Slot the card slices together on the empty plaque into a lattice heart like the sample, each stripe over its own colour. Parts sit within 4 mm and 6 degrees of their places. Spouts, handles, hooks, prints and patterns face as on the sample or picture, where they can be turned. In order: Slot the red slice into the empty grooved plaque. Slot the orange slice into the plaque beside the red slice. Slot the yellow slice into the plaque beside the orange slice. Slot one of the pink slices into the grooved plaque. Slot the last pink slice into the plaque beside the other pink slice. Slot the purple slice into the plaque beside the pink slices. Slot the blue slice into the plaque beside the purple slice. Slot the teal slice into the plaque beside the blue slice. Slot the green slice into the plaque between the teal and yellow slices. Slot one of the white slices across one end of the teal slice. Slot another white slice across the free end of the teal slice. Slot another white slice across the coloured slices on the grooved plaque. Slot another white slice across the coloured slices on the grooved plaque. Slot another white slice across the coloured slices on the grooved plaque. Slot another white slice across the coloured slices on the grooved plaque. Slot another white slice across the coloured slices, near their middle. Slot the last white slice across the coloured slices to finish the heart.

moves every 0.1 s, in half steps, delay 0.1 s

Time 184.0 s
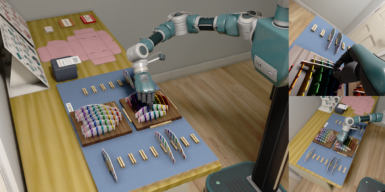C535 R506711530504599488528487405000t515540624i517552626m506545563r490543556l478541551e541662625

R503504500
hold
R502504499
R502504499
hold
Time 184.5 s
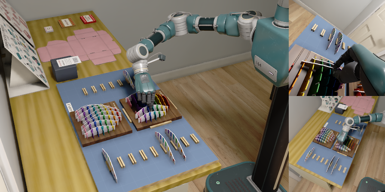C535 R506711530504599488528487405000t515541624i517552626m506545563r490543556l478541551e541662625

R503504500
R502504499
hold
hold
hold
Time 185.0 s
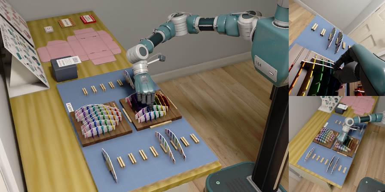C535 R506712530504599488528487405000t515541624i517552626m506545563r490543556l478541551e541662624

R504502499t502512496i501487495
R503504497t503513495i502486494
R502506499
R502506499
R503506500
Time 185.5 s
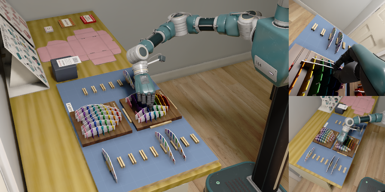C535 R506713530504599488528487405000t516541624i518552626m506545563r490543556l478541551e541663624

R504506499
hold
hold
R503502500t502512496i500487495
R503500500t502510496i500488495
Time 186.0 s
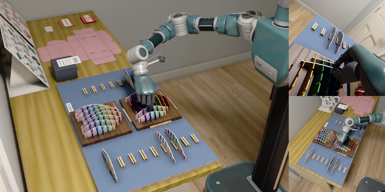C535 R506713530504599488528487405000t516541624i519552626m506545563r490543556l478541551e541663624

Rt502509497i500489496
R502500499i501490496
Ri501491497
Rt502509497
Rt502508497i501492497
Rt502506498i501494498
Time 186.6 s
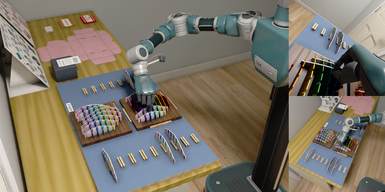C535 R506713530504599488528487405000t515540624i516552626m506545563r490543556l478541551e541663624

R502498499t500502499i500498499
Rt500499500i500501500
Rt500499500i500501500
Rt501498500i500502500
R502496499t500498500i499503500
Rt500497500i499504500
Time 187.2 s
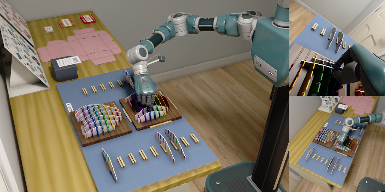C535 R506713530504599488528487405000t515538624i516554626m506545563r490543556l478541551e541663624

Rt500498500m500500501r500500501l500500501
Ri500503500m500498504r500497503
Rm500497506r500498506l501498505
Rm500499505r500499504l500499503
R504498499m500500503r500500503l501497504
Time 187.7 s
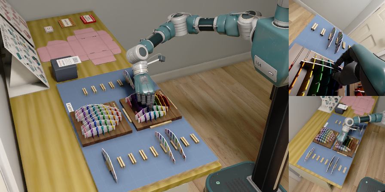C535 R506712530504599488528487405000t515536624i516558626m506543566r490541559l478541553e541663624

R504494499t500499501m500500502r500500502l501498503
R503482500m500500502
R503466500500504500500t500498501i500502500m500500502r500500502
R501444504500516500500t500498500m500500502r500500502l500500501
R499432511500530500500m500500502
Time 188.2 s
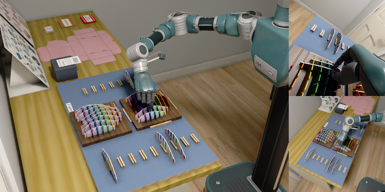C535 R506709530504599488527487405002t515535625i516559626m506543571r490541563l479538558e541661625

R491448530500538500500m500500502r500500502l500501501
R486474550500540500500i499500500m500500502
R480492565500540500500l500501501e541478554
R476496573500540500500e545474556
R476498576500540500500
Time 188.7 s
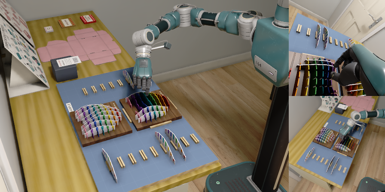C535 R503699540501599487496487401004t515533624i515561626m506543573r490541566l479539559e549655636

R476500576500540500500
R476500576500540500500
R476500576501542502500
R476498576501540502500
R476498576500540500500
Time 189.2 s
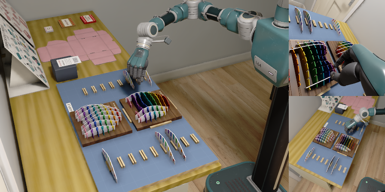C535 R495699560496599488461487409004t515533624i515561626m506543574r490541566l479539559e561650649

R475500574500540500500
R475500574500540500500
R475500574500540500500
R476504576501542502500
R476516576501540502500
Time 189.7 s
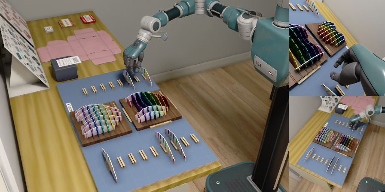C535 R488699580492599489431487429004t515533624i515561626m506543574r490541566l479539559e571647655

R475530574500540500500
R475540571500540500500
R479542563502540499500
R485532545501536502500
R493520526501530502500
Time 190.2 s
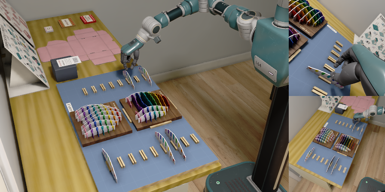C535 R481707599489599493410487458004t515533624i515561626m506543574r490541566l479539560e576646658

R499508511501518502500
hold
hold
hold
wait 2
R505498496
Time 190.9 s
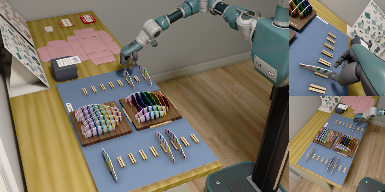C535 R480710603488599495405487471004t515533624i515561626m506543574r490541566l479539560e576646658

hold
hold
R502500499
R500510497
R500522497
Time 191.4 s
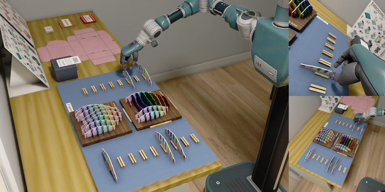C535 R480710603488599495405487471004t515533624i515561626m506543574r490541566l479539560e576646658

R502526499
R502524499t500503500i501497500
R502518499t500505500i501494500
R503512500t500505500
R503506500t500505500i501494500
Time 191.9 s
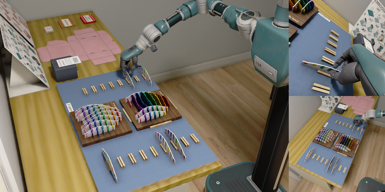C535 R479716603488599495405487471000t515536625i516557626m506543574r490541566l479539560e574647657

Rt500505500i501495500
R503498497t500505500
Rt500503498i500495498
Rt501507497i501491496m500500498r500500497l500500498
Rt501509496i501491496m500500497l501500497
